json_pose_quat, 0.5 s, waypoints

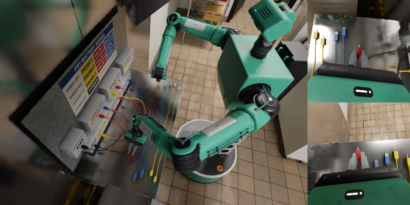R 479 -311 60, -8 -61 -79, -99 13 0, 14. L 640 313 72, 24 56 -79, 92 -40 0, 14. Base. Camera 558 693 1043, -3 -61 -79, -100 -2 5
{"right": {"position": [0.479, -0.311, 0.060], "rotation": [0.243, 0.623, -0.712, 0.214], "gripper": 0.014}, "left": {"position": [0.640, 0.313, 0.072], "rotation": [0.176, -0.791, -0.520, -0.269], "gripper": 0.014}, "base": [0.000, 0.000, 0.000]}

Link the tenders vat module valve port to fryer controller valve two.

{"right": {"position": [0.515, -0.301, 0.132], "rotation": [0.181, 0.783, -0.530, 0.271], "gripper": 0.000}, "left": {"position": [0.649, 0.206, 0.171], "rotation": [0.095, -0.906, -0.276, -0.307], "gripper": 0.000}}
